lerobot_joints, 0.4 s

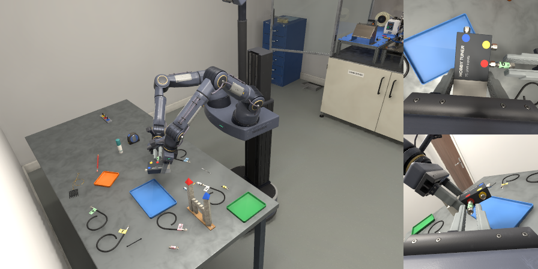R joints 8 82 30 72 90 32 37, 635 149 141, 42 90 -9, 83 -42 -36, 19. L joints -4 51 -21 74 21 40 132, 643 230 136, 31 -24 -92, -43 -90 9, 60. Torso joints 568. Base. Camera 1006 1360 1070, -39 -74 -55, -86 51 -8
{"right_j1.pos": 7.6, "right_j2.pos": 82.2, "right_j3.pos": 30.2, "right_j4.pos": 72.5, "right_j5.pos": 89.7, "right_j6.pos": 32.0, "right_j7.pos": 37.1, "right_grip.pos": 17, "left_j1.pos": -4.2, "left_j2.pos": 50.5, "left_j3.pos": -20.8, "left_j4.pos": 74.3, "left_j5.pos": 20.7, "left_j6.pos": 39.8, "left_j7.pos": 131.6, "left_grip.pos": 54, "t1.pos": 567.6, "forward.pos": 0.0, "left.pos": 0.0, "turn_left.pos": 0.0}

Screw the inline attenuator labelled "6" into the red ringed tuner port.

{"right_j1.pos": 7.2, "right_j2.pos": 81.7, "right_j3.pos": 29.6, "right_j4.pos": 72.8, "right_j5.pos": 90.8, "right_j6.pos": 31.7, "right_j7.pos": -14.5, "right_grip.pos": 17, "left_j1.pos": -4.2, "left_j2.pos": 50.4, "left_j3.pos": -20.8, "left_j4.pos": 74.4, "left_j5.pos": 20.7, "left_j6.pos": 39.8, "left_j7.pos": 131.5, "left_grip.pos": 45, "t1.pos": 567.0, "forward.pos": -0.1, "left.pos": -0.1, "turn_left.pos": 0.0}
